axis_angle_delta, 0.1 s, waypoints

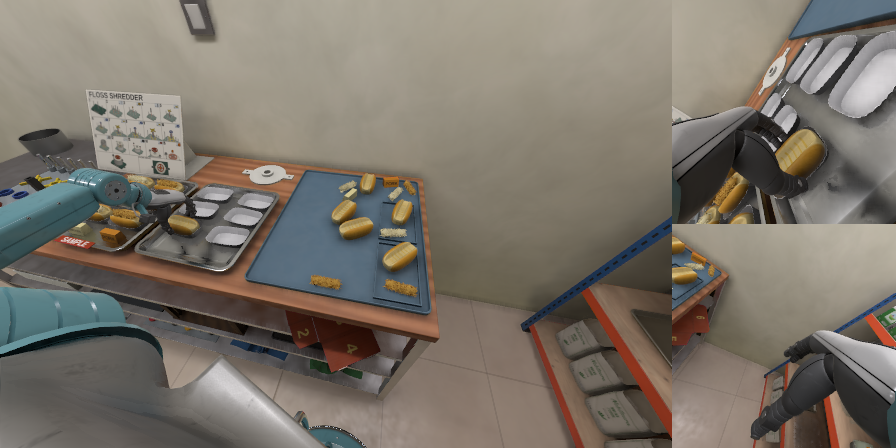R 482 -299 271, 0 0 -100, 100 0 0, 96, tips 15 -12 123, 21 106 124, 4 106 125. L 329 682 41, -4 17 -99, -97 -24 0, 60, tips 15 -9 125, 21 -84 126, 4 -83 125. Base. Head 32 44. Camera 159 43 494, 61 38 -69, 52 -85 0

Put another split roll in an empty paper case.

right position: 0.0 0.0 0.0
left position: 0.2 -0.3 2.7; rotation: 0.07 -0.95 -0.31 0.1; gripper: 6.4; thumb: 0.0 0.2 0.0; index: 0.0 -0.3 0.0; middle: 0.0 -0.4 0.0
base: 0.0 0.0 0.0
head: -0.2 0.1
